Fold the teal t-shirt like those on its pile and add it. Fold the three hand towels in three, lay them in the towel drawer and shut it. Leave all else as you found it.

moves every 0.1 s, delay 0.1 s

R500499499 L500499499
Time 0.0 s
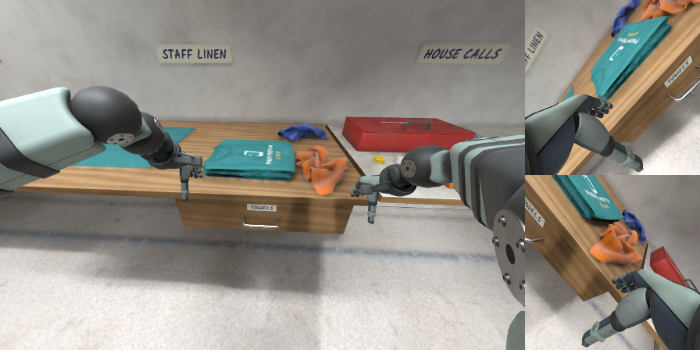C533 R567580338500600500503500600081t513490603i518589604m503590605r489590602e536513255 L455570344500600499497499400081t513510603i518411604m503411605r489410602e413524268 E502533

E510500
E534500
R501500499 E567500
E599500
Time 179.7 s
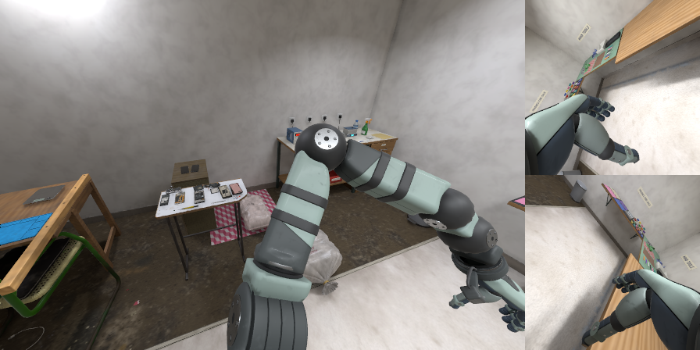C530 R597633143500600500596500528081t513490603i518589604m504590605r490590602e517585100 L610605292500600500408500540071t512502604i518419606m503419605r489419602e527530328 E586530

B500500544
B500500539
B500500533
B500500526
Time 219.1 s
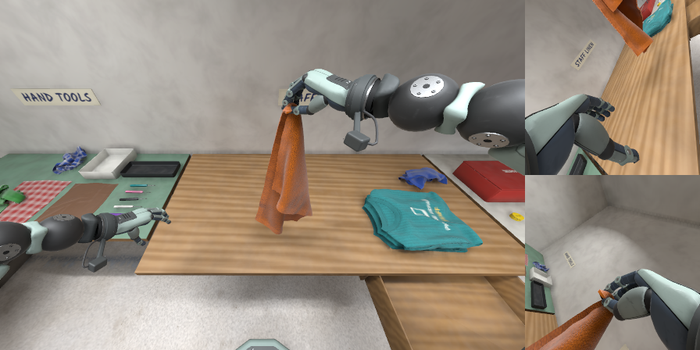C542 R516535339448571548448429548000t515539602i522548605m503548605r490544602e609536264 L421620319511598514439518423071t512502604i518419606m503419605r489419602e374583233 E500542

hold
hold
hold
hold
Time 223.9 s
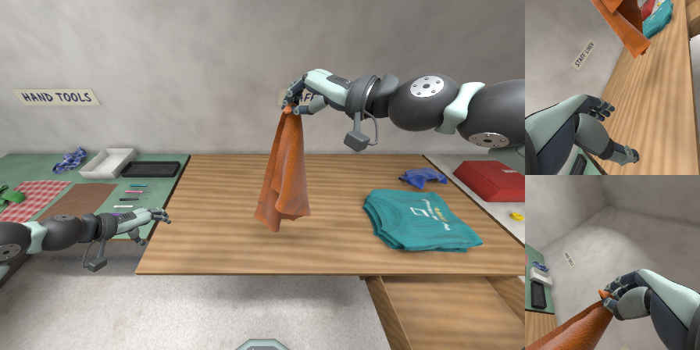C542 R516535339448571548448429548000t515539602i522548605m503548605r490544602e609536264 L421620319511598514439518423071t512502604i518419606m503419605r489419602e374583233 E500542

hold
hold
hold
hold
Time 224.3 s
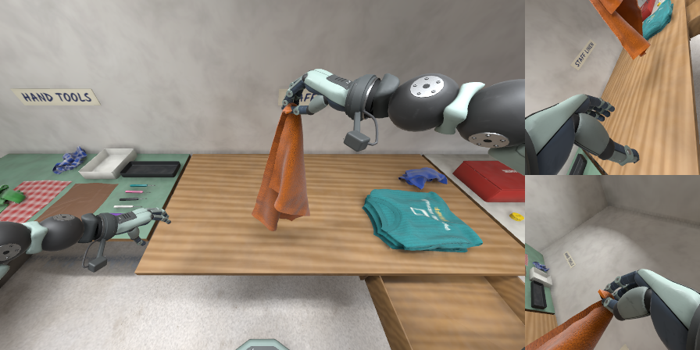C542 R516535339448571548448429548000t515539602i522548605m503548605r490544602e609536264 L421620319511598514439518423071t512502604i518419606m503419605r489419602e374583233 E500542

hold
hold
hold
hold
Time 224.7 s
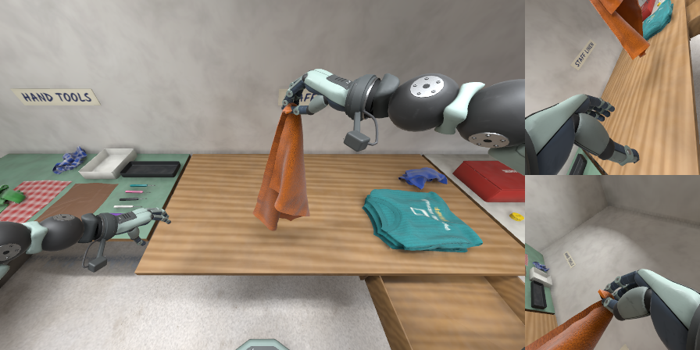C542 R516535339448571548448429548000t515539602i522548605m503548605r490544602e609536264 L421620319511598514439518423071t512502604i518419606m503419605r489419602e374583233 E500542

hold
hold
hold
hold
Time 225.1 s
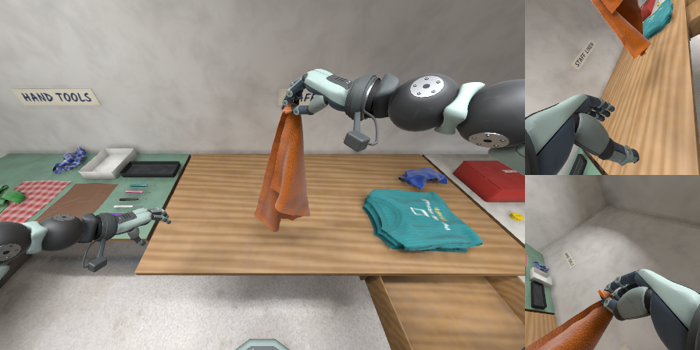C542 R516535339448571548448429548000t515539602i522548605m503548605r490544602e609536264 L421620319511598514439518423071t512502604i518419606m503419605r489419602e374583233 E500542

hold
hold
hold
hold
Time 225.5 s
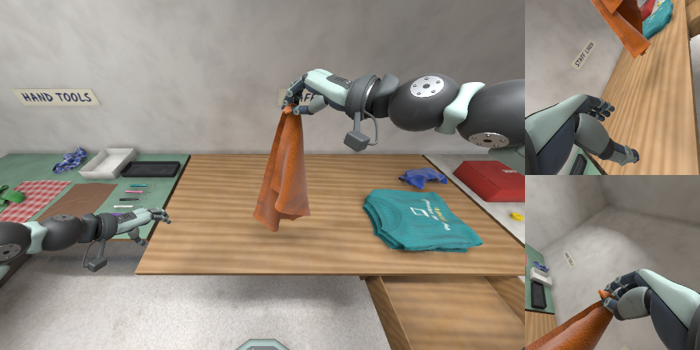C542 R516535339448571548448429548000t515539602i522548605m503548605r490544602e609536264 L421620319511598514439518423071t512502604i518419606m503419605r489419602e374583233 E500542

hold
hold
hold
L511498506496501496500i500501500
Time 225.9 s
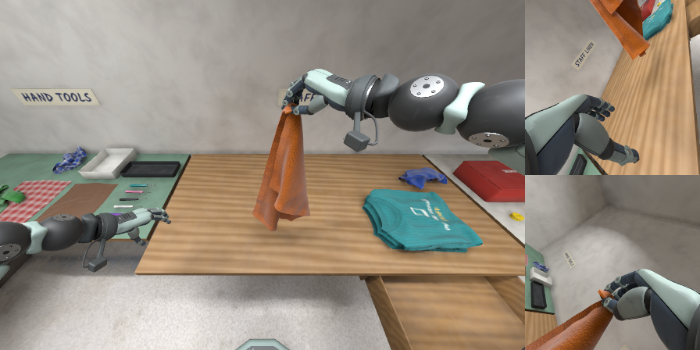C542 R516535339448571548448429548000t515539602i522548605m503548605r490544602e609536264 L421620319511598514439518423071t512502604i518419606m503419605r489419602e374583233 E500542

L522496514491502492500t500499500m500501500r500501500
L526495518489502491500
L527495519489502490500
L527495518490502490500
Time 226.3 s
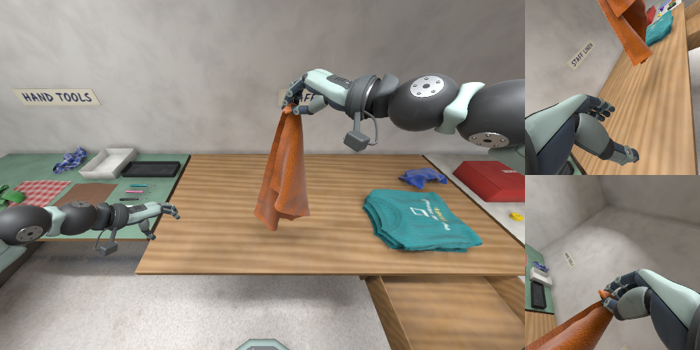C542 R516535340448571548448429548000t515539602i522548605m503548605r490544602e609536264 L430619325522598501439514422069t512501604i518420606m503420605r489420602e376567246 E500542

L526495517490501490500
L525495516490501490500i500501500
L525495516490502490500t500499500m500501500r500501500
L526495517489502490500t500496500
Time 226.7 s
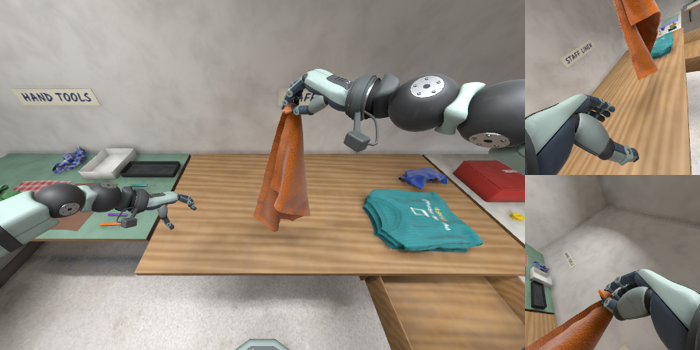C542 R516535339448571548448429548000t515539602i522548605m503548605r490544602e609536264 L440617331534593487440511421068t512501604i518420606m503420605r489420602e380559256 E500542

L526496518489502490500t500499500
L526496518490502490500
L526495517490501490500i500501500m500501500r500501500
L526495516490501490500
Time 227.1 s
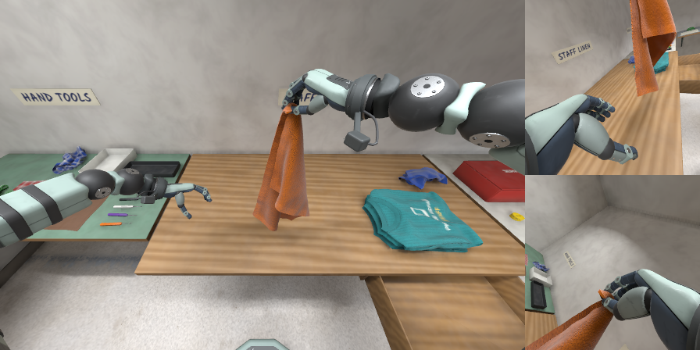C542 R516535339448571548448429548000t515539602i522548605m503548605r490544602e609536263 L451615339547584471438507422066t513499604i518421606m503421605r489420602e387557270 E500542

L526496516490502490500
L525496517490502490500
L526496517489501490500t500499500r500501500
L526497517489501490500i500501500
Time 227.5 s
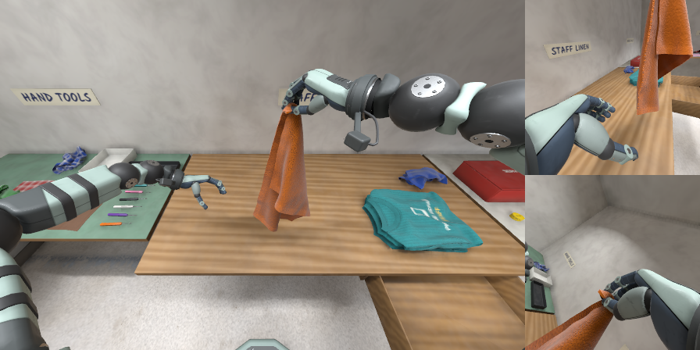C542 R516535339448571548448429548000t515539602i522548605m503548605r490544602e609536263 L462613346557570458437504422065t513500604i518422606m503422605r489421602e395561282 E500542

L526497517490502491500m500501500
L526496516490502491500t500496500
L525497514490501491500t500499500
L522502503494500494500t500501500
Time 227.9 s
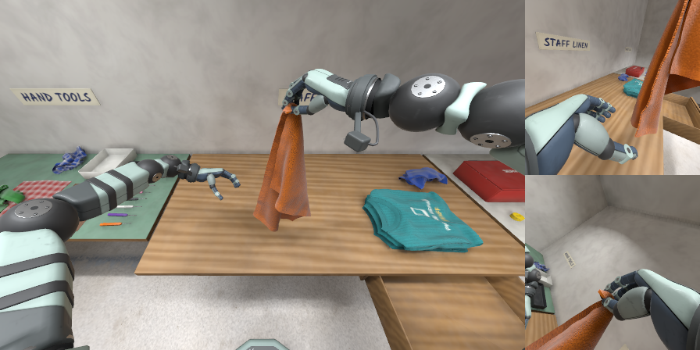C542 R516535339448571548448429548000t515539602i522548605m503548605r490544602e609536263 L474612354564554446435501424063t513498604i518422606m503422605r489422602e406569292 E500542

L518508491498500498500
L515509485500500499500t500501500
L514510484
L514510485
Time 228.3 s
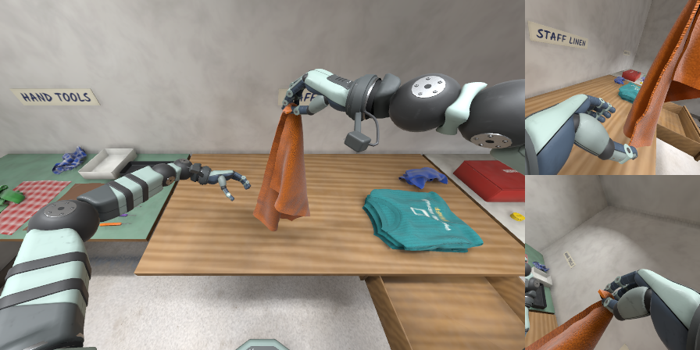C542 R515535339448570548448429548000t515539602i522548605m503548605r490544602e609536263 L482614352567547442435500424064t513499605i518423606m503422605r489422602e408573294 E500542

L514510487
L510506492
hold
L500500498
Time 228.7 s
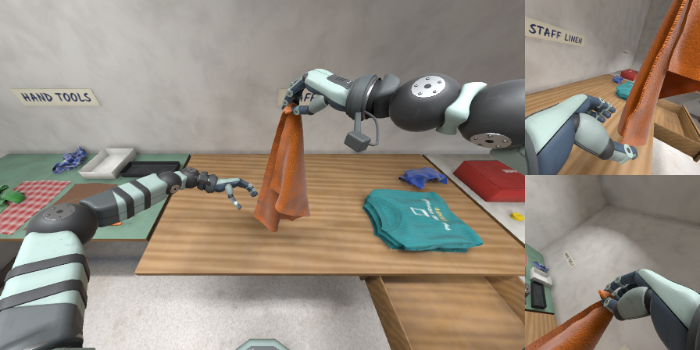C542 R516535339448570548448429548000t515539602i522548605m503548605r490544602e609536263 L488618348567547443435500424064t513499605i518423606m503422605r489422602e407574294 E500542

hold
hold
hold
hold
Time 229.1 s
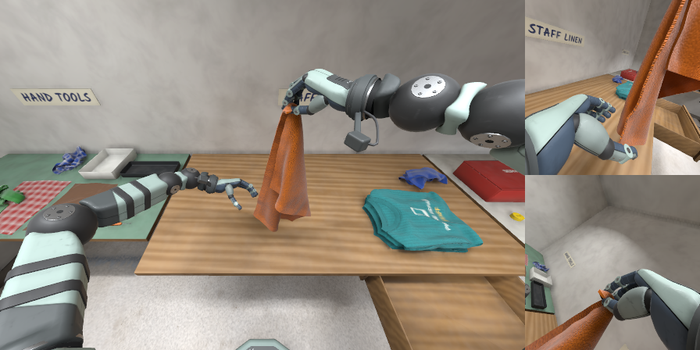C542 R516535339448571548448429548000t515539602i522548605m503548605r490544602e609536263 L488618348567547443435500424064t513499605i518423606m503422605r489422602e407574294 E500542

L499499499
hold
hold
hold
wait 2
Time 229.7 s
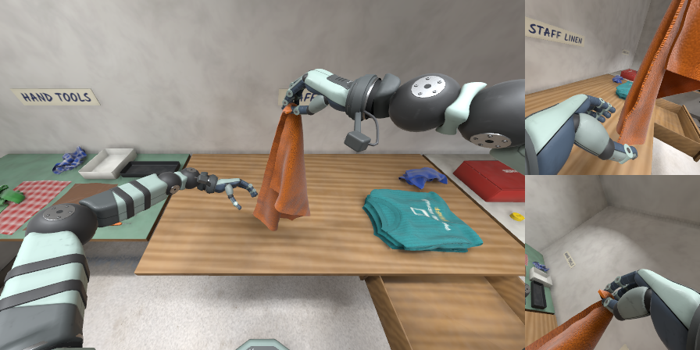C542 R516535339448570548448429548000t515539602i522548605m503548605r490544602e609536263 L487618348567547443435500424064t513499605i518423606m503422605r489422602e407574294 E500542

hold
hold
hold
hold
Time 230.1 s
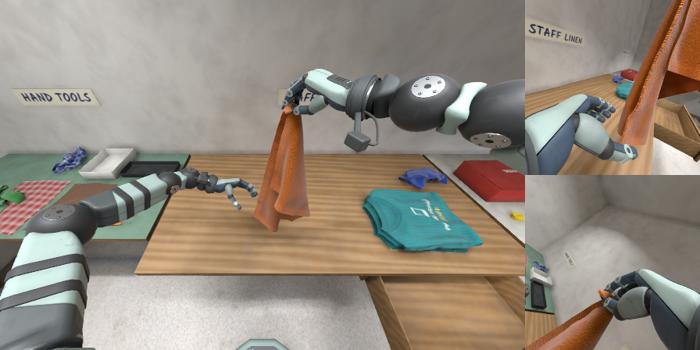C542 R516535339448570548448429548000t515539602i522548605m503548605r490544602e609536263 L487618348567547443435500424064t513499605i518423606m503422605r489422602e407574294 E500542

hold
L500500498
L503503497
L506507496
L508509495
L508508495
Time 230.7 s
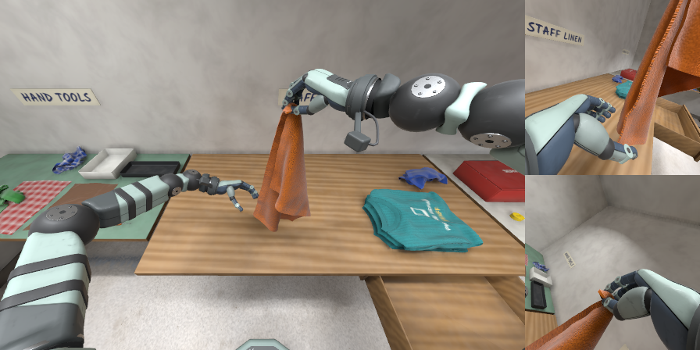C542 R516535339448570548448429548000t515539602i522548605m503548605r490544602e609536263 L489620347567547443435500424064t513499605i518423606m503422605r489422602e408575294 E500542

L508508496
L507508496t500498500m500502500r500502500
L508508494m500501500
L509506492t500491500i500504500m500502500r500503500e502508501
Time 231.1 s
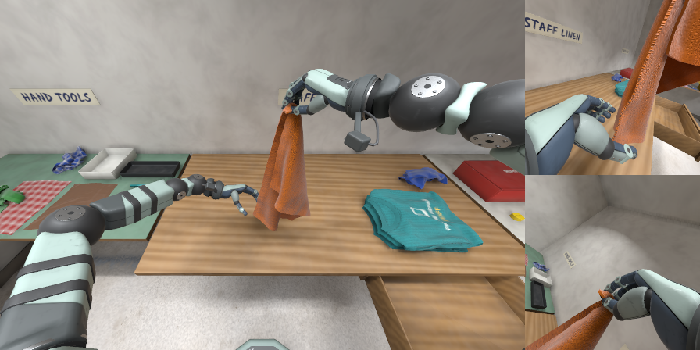C542 R516535339448570548448429548000t515539602i522548605m503548605r490544602e609536263 L492624345567547443435500424062t513498605i518423606m503423605r489423602e409577295 E500542

L509505491t500498500i500502500m500503500
L508505490t500498500i500504500m500504500r500503500
L509505491t500497500i500501500m500501500r500503500
L508505491t500490500i500505500m500502500r500502500
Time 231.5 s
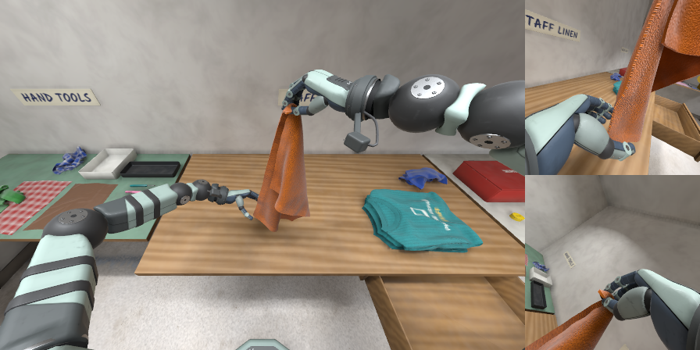C542 R516535339448570548448429548000t515539602i522548605m503548605r490544602e609536263 L497627342567547443435500424054t513493605i518426606m503427605r489427602e409580295 E500542

L505503494t500501500i500501500
Lt500503500i500501500
hold
Lt500499500i500501500m500502500r500502500
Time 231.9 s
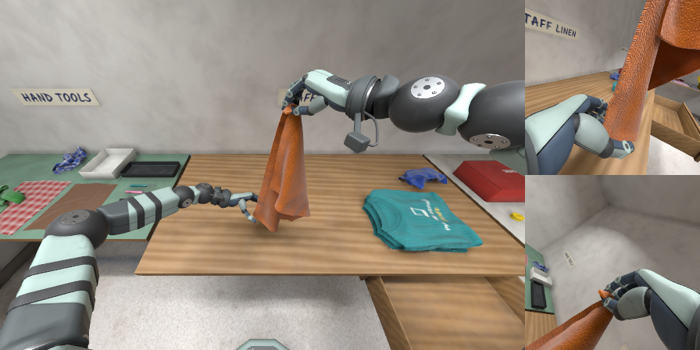C542 R516535339448570548448429548000t515539602i522548605m503548605r490544602e609537263 L498628340567547443435500424051t513492605i518428606m503428605r489427602e409580295 E500542

Lt500500499i500499500m500501500r500504500
Lt500492500i500504500m500502500r500503500
Lt500499500i500501500r500501500
Lt500498500m500501500
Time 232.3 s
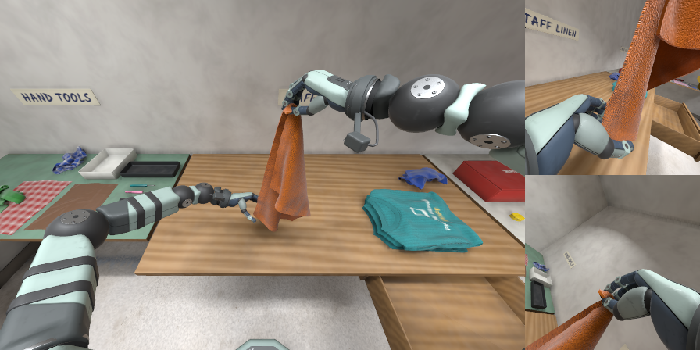C542 R516535339448570548448429548000t515539602i522548605m503548605r490544602e609537263 L498628340567547443435500424047t513489604i518430606m503429605r489430602e409580295 E500542

Lt500502500i500501500m500502500
Lt500499500r500502500
Lt500498500i500504500m500504500r500504500
Lt500497500i500501500m500501500
Lt501487498i500506499m500504499
Lt500498500i500502500m500503500r500502500
Lt500499500i500505500m500505500r500504500
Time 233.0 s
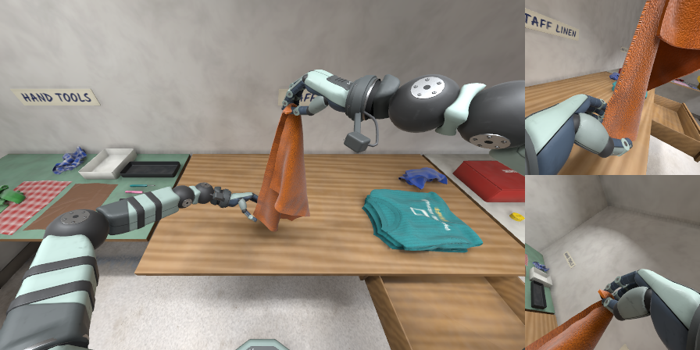C542 R516535339448570548448429548000t515539602i522548605m503548605r490544602e609536263 L498628340567547443435500424035t513482604i517435605m503434605r489434602e409580295 E500542

Lt500497500m500502500r500503500
Lt500501500i500501500r500501500
Lt500498500i500502500m500501500r500503500
Lt501489498i500508499m500504499r500504500
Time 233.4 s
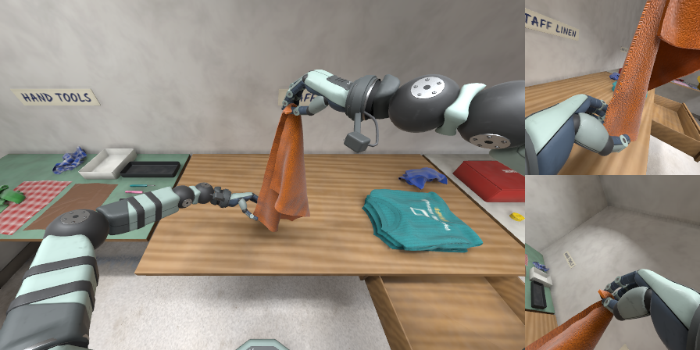C542 R516535339448570548448429548000t515539602i522548605m503548605r490544602e609536263 L498628340567547443435500424032t513482604i517438605m503437605r490437602e409580295 E500542

Lt500498500i500503500m500503500r500503500
Lt500498500i500503500m500501500
Lt500491498i500506499m500503500r500505500
Lt499500501i500503500m500502500r500503500
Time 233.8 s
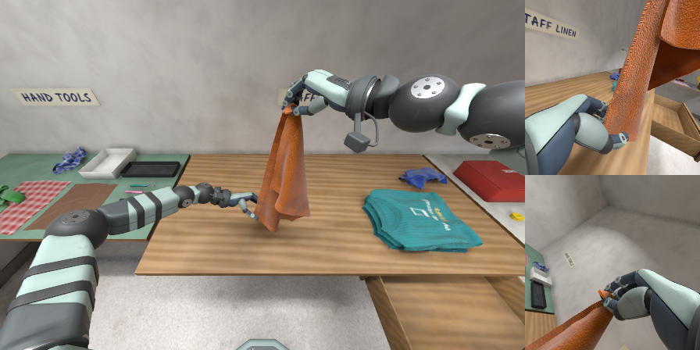C542 R516535339448570548448429548000t515539602i522548605m503548605r490544602e609536263 L498628340567547443435500424023t513477604i517442605m504440605r490440602e409580295 E500542

Lm500504500r500503500
Lt500497500i500503500m500502500r500504500
Lt500501500i500501500m500500501r500501500
Lt500499500i500502500m500502500r500503500
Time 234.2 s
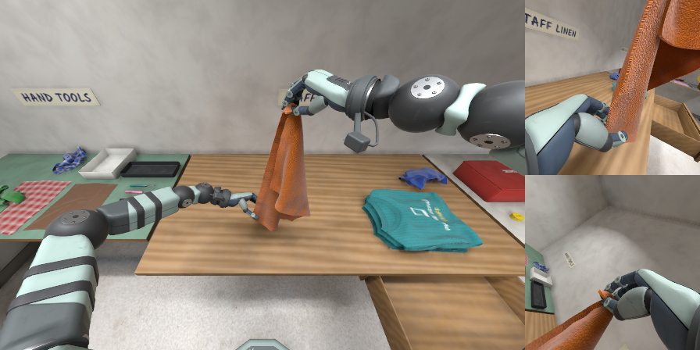C542 R516535339448570548448429548000t515539602i522548605m503548605r490544602e609536263 L498628340567547443435500424016t513474604i517447605m504444605r490445602e409580295 E500542

Lt500502500i500499500m500500501
Lt501492498i500504499m500502499r500504500
Lt500500501i500501500m500501500r500501500
Lt500501501i500499501
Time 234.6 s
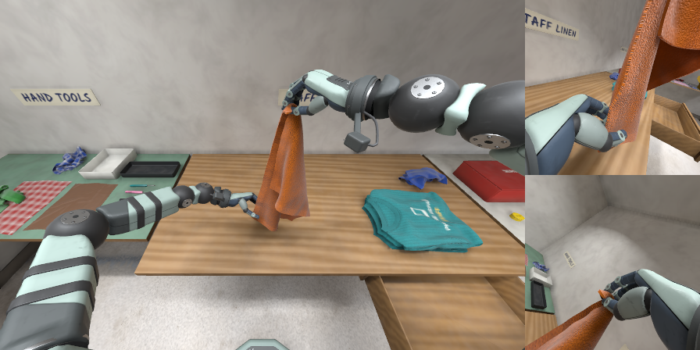C542 R516535339448570548448429548000t515539602i522548605m503548605r490544602e609536263 L498628340567547443435500424012t513471603i517449605m504444605r490448602e409580295 E500542

Lt500494498i500503499m500503499r500503500
Lt500501500i500499500m500501500r500499500
Lt500500501i500501500m500504500r500501500
Lt500501502i500501501r500501500
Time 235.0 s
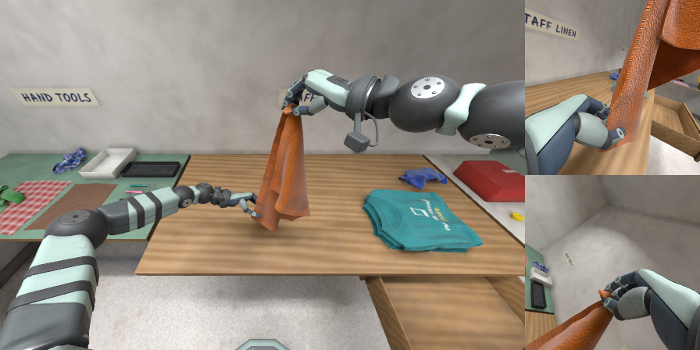C542 R516535339448570548448429548000t515539602i522548605m503548605r490544602e609536263 L498628340567547443435500424010t513470604i517449605m504446605r490449602e409580295 E500542

Lt500499500m500504500
Lt501489496i500506498m500503499r500505500
Lt500498500i500502500m500501500r500502500
Lt499498500i500504500m500503500r500504500
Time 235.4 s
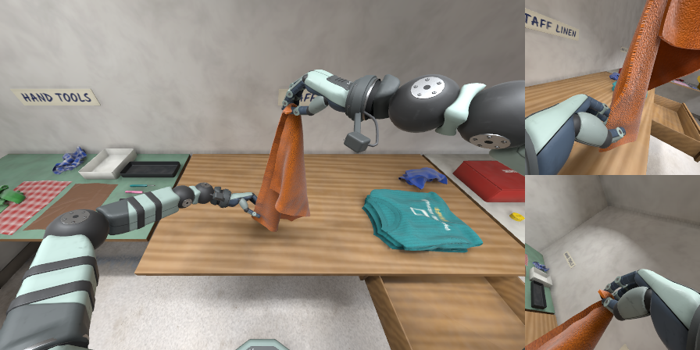C542 R516535339448570548448429548000t515539602i522548605m503548605r490544602e609536263 L498628340567547443435500424003t513467603i517452605m504451605r489452602e409580295 E500542

Lm500504501r500506500
Lt500496500i500505500m500504500
Li500506500m500505500r500506500
Lt500495500i500506499m500506500r500505500
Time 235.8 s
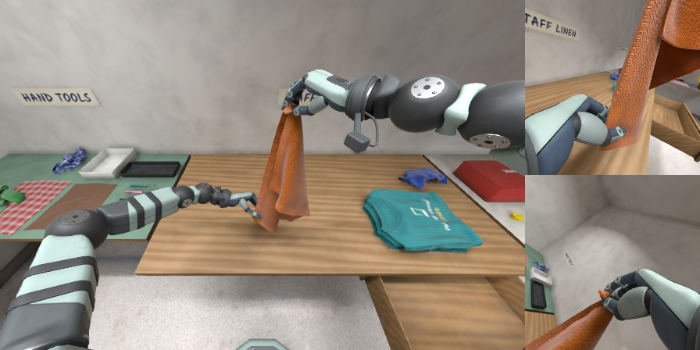C542 R516535339448570548448429548000t515539602i522548605m503548605r490544602e609536263 L498628340567547443435500424002t513469605i518454606m504454606r489459603e409580295 E500542

Lt500498499i500508498
Lm500507499
Lt500487496i499508497m500505497
Lt502475491i498512495m501506496
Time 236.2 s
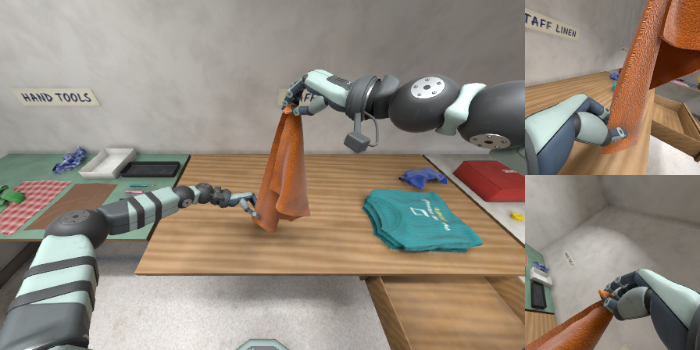C542 R516535339448570548448429548000t515539602i522548605m503548605r490544602e609537263 L498628340567547443435500424002t513472606i518457606m503458607r489462603e409580295 E500542

Lt503465484i498518492m501509494
Lt504466483i498520491
hold
Lt504466483i499520490
hold
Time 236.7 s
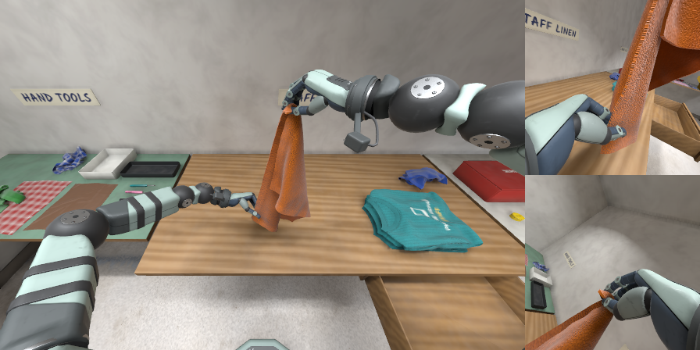C542 R516535339448570548448429548000t515539602i522548605m503548605r490544602e609537263 L498628340567547443435500424000t513469605i518456606m503457606r489462603e409580295 E500542

hold
hold
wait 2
R506506503499501499500 L491498503503497503500
R511512508498503498500 L482496507506494507500
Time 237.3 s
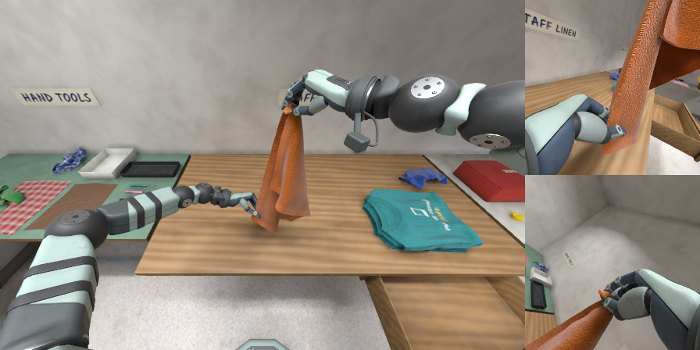C542 R516535339448570548448429548000t515539602i522548605m503548605r490544602e609537263 L498628340567547443435500424000t513468605i518454606m503457606r489462603e409580295 E500542

R514514510498503498500 L478494509507492508500
R514514510498503498500 L479494509507493508500
R514514510497503498500 L479495509507493508500
R515514511497504498500 L479495510508493508500
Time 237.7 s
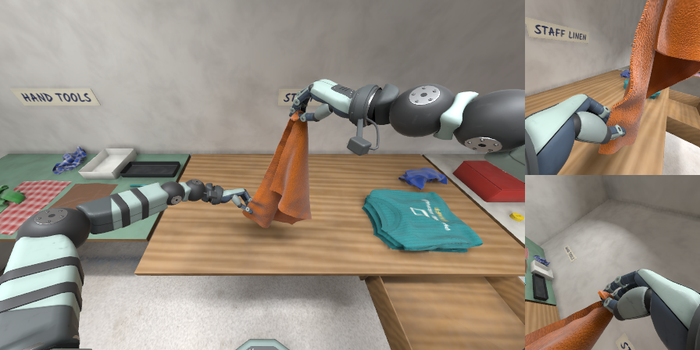C542 R521541343452573548448432552000t515539602i522548605m503548605r490544602e610539263 L490627345566559454443501418000t513468605i518454606m503457606r489462603e404574292 E500542

R514515510498504498500 L480495509507493507500
R513515510498503498500 L481493509507493507500
R512515510498503498500 L481493509507493508500
R512516510497503498500 L481493508507493508500
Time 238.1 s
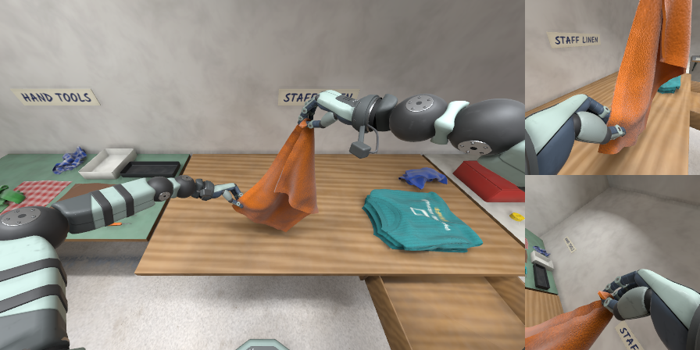C542 R527548349457577548449436557000t515539602i522548605m503548605r490544602e611541264 L481625350563570468451504413000t513468605i518454606m503457606r489462603e400569288 E500542

R512515510497503498500 L481493508507493508500
R512516510498503498500 L482493509507493508500
R511517510498503498500 L483492509507492508500
R510519511498504498500 L484490509507492508500
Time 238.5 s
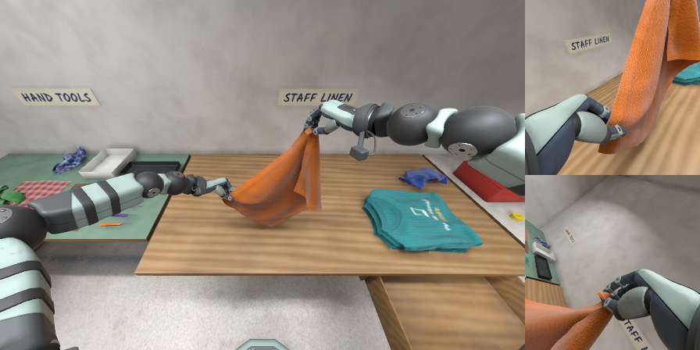C542 R533556354461580546450440563000t515539602i522548605m503548605r490544602e612543265 L472623355556581484461508408000t513468605i518454606m503457606r489462603e397563284 E500542

R509519510498504498500 L485489509507493507500
R508520510497503498500 L486489508507493507500
R508520510497503498500 L486490508508493508500e498495496
R508520510498503498500 L486490509508493508500e499496497
